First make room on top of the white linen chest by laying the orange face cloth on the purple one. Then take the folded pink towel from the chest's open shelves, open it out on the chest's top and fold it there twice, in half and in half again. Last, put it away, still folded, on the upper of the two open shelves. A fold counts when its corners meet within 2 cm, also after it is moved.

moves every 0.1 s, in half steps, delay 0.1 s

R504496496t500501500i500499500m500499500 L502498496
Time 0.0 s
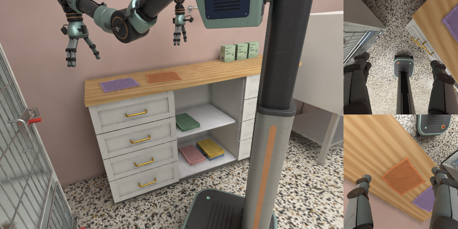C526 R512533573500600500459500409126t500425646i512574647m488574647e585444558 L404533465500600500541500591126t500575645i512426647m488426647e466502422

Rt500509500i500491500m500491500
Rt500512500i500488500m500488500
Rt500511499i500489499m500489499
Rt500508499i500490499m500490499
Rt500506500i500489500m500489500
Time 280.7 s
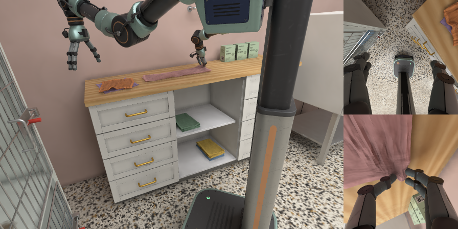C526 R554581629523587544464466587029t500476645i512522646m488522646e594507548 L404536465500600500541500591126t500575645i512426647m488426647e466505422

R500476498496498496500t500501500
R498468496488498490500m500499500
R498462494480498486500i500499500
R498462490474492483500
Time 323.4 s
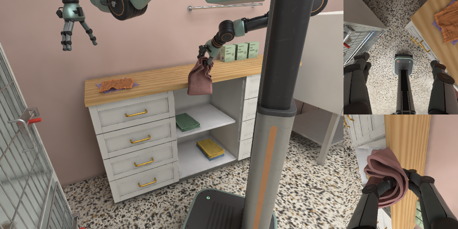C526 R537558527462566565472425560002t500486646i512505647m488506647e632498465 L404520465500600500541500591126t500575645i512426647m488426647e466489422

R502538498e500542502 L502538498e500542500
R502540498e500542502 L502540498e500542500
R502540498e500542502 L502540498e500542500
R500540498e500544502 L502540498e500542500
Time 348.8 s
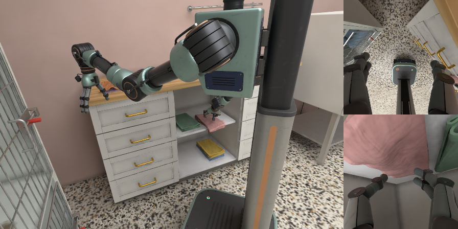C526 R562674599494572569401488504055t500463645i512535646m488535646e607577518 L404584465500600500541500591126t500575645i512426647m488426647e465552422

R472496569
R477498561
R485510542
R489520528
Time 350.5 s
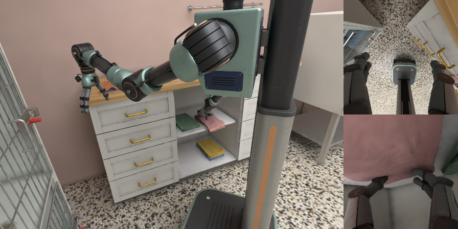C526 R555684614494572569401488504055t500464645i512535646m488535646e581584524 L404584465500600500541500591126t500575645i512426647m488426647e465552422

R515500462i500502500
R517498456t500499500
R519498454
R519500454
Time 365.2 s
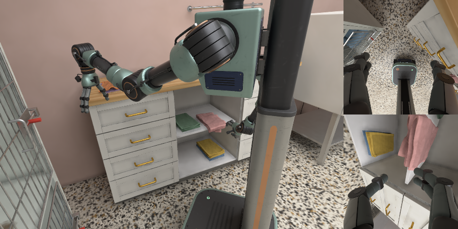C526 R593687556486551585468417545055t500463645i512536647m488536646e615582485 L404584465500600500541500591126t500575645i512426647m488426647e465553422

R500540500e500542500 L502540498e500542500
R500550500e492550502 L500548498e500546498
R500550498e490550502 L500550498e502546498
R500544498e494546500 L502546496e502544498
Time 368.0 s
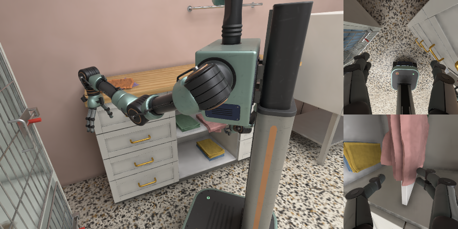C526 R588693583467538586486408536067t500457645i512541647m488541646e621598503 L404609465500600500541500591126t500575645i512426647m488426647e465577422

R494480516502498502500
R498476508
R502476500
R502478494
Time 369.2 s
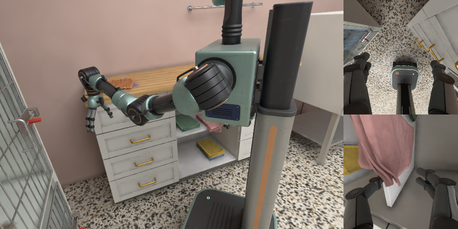C526 R586680585466537586487407535067t500457645i512541647m488541646e629586509 L404609465500600500541500591126t500575645i512426647m488426647e465577422

R488484506
R486490508
R486494506
R490496502
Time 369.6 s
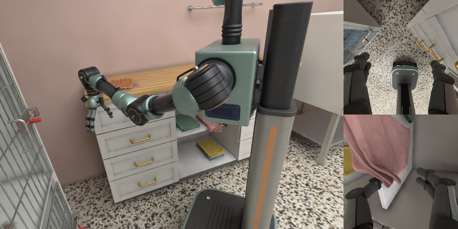C526 R584677587466537586487407535067t500457645i512541647m488541646e629585511 L404609465500600500541500591126t500575645i512426647m488426647e465577422

hold
hold
hold
hold
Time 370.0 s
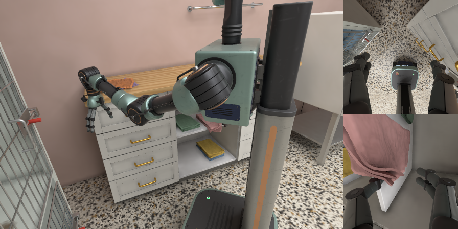C526 R583677587466537586487407535067t500457645i512541647m488541646e629585511 L404609465500600500541500591126t500575645i512426647m488426647e465577422

hold
R496500496t500503500i500498500m500497500
R494502492t500511500i500489500m500489500
R492504490t500512500i500488500m500488500
R492504490t500501500i500499500m500499500
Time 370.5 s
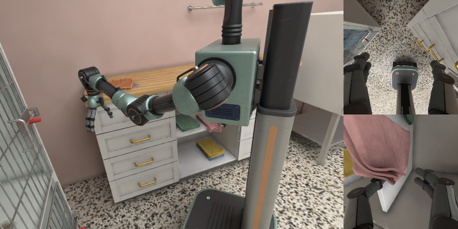C526 R582678586466537586487407535050t500466646i512534647m488533646e629586509 L404609465500600500541500591126t500575645i512426647m488426647e465577422

R492504492t500509498i500493498m500493499
R494504492t500504500i500496500m500497500
R494504492t500509498i500492499m500493499
R492504490t500519495i500484497m500485497
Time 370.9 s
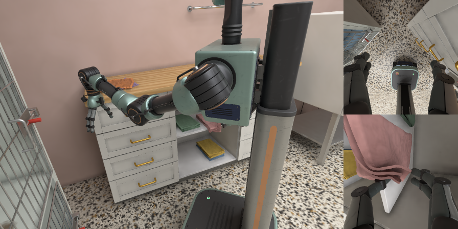C526 R580679584466537586487407535039t500472645i512528646m488528646e628588508 L404609465500600500541500591126t500575645i512426647m488426647e465577422

R490504490t500504500i500497500m500497500
R492504492t500493502i500504501m500504501
Rm500507502
hold
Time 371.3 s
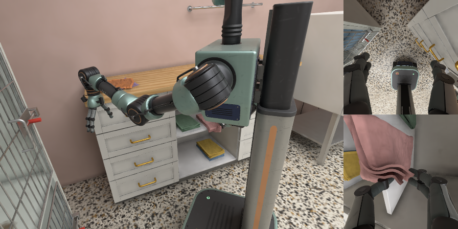C526 R578681583466537586487407535035t500474645i512526646m488526646e628590506 L404609465500600500541500591126t500575645i512426647m488426647e465577422

R500498498t500496501
Rt500497501
Rt500497501
hold
R502498498
R510498502
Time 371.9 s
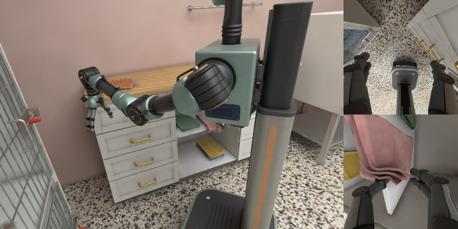C526 R578681582466537586487407535040t500470646i512527646m488527646e628590506 L404609465500600500541500591126t500575645i512426647m488426647e465577422

R518498504t500499500
R524500505
R528504505t500501499
R526506503
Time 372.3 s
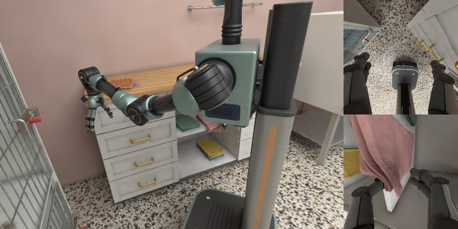C526 R584682584466537586487407535041t500470645i512527646m488527646e628589507 L404609465500600500541500591126t500575645i512426647m488426647e465577422

R520510498t500501500
R516516494t500501500
R510520490
R504518488
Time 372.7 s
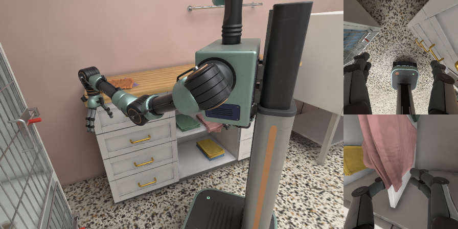C526 R587685583466537586487407535040t500471645i512527646m488527646e627591505 L404609465500600500541500591126t500575645i512426647m488426647e465577422

R498514488
R490508490
R486502490
R482498490
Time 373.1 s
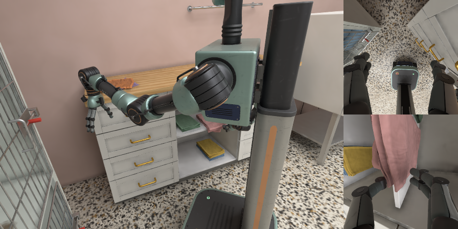C526 R585687581466537586487407535040t500471645i512527646m488527646e625594502 L404609465500600500541500591126t500575645i512426647m488426647e465577422

R482496490
R484492494
R486490496
R492486500
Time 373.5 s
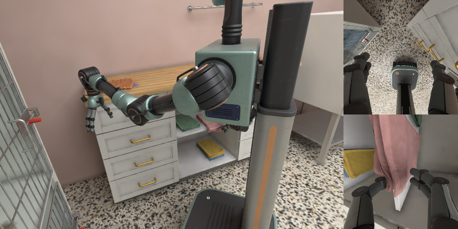C526 R581687580466537586487407535040t500471645i512527646m488527646e625594502 L404609465500600500541500591126t500575645i512426647m488426647e465577422

R494484504
hold
hold
R502498498
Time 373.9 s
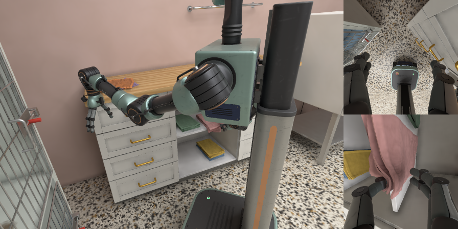C526 R581685580466537586487407535040t500471645i512527646m488527646e626593503 L404609465500600500541500591126t500575645i512426647m488426647e465577422

hold
Rt500504500i500496500m500496500
Rt500505500m500495500
Rt500505500i500496500m500495500
Rt500505500i500496500m500495500
Rt500505500i500496500m500495500
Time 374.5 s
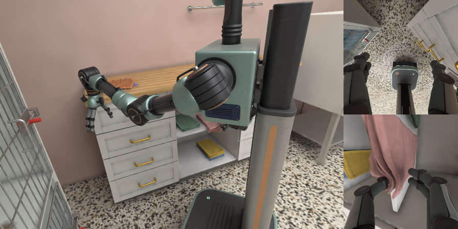C526 R581685580466537586487407535027t500477645i512522646m488521646e626593503 L404609465500600500541500591126t500575645i512426647m488426647e465577422

Rt500505500i500496500m500495500
Rt500505500i500496500m500495500
Rt500505500i500496500m500495500
Rt500505500i500496500m500495500
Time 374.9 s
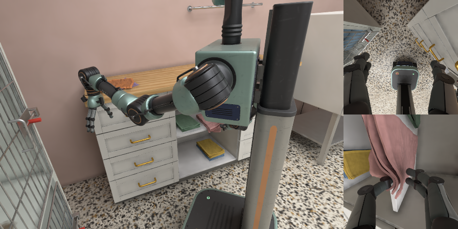C526 R581685580466537586487407535017t500483645i512518646m488516647e626593503 L404609465500600500541500591126t500575645i512426647m488426647e465577422

Rt500505500i500496500m500495500
Rt500505500i500496500m500495500
Rt500505500i500496500m500495500
Rt500505500i500496500m500495500
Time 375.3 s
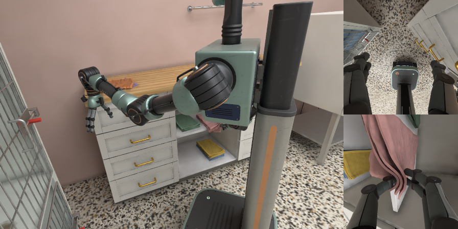C526 R581685580466537586487407535008t500488646i512514646m488511647e626593503 L404609465500600500541500591126t500575645i512426647m488426647e465577422

Rt500505500i500495500m500494500
Rt500506499i500495500m500493499
Rt500502499i500494500m500492499
Ri500493500m500496499
Ri500493499
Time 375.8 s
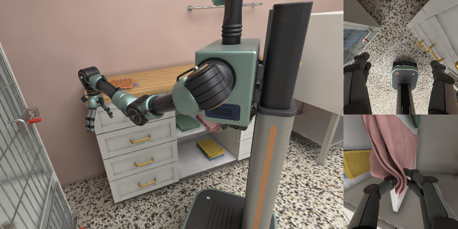C526 R581685580466537586487407535005t500487647i512510648m488509648e626593503 L404609465500600500541500591126t500575645i512426647m488426647e465577422

Ri500492498
Ri500492498m500497498
Rt500515494i500489495m500488495
Rt500525487i500481490m500479490
Rt500533479i500475485m500473485
Rt500532480
R502500498
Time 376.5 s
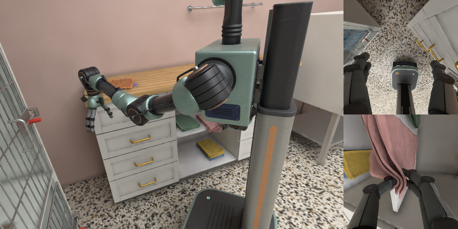C526 R581685580466537586487407535001t500489646i512506647m488506647e626593503 L404609465500600500541500591126t500575645i512426647m488426647e465577422

hold
R500500498
hold
R500500498
R500502498
